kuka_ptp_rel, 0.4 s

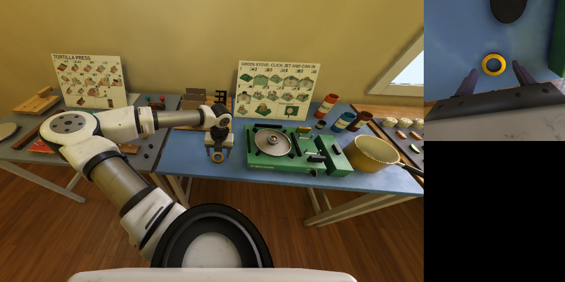R joints -60 103 96 129 83 76 -62, 614 -28 39, 0 -1 -100, -10 -99 1, 76. Torso joints 640. Base. Head 0 50. Camera 247 0 567, 64 0 -77, 0 -100 0

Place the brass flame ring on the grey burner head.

PTP_REL {A1 0.46, A2 -1.17, A3 2.62, A4 -0.05, A5 2.57, A6 -1.33, A7 -0.47}
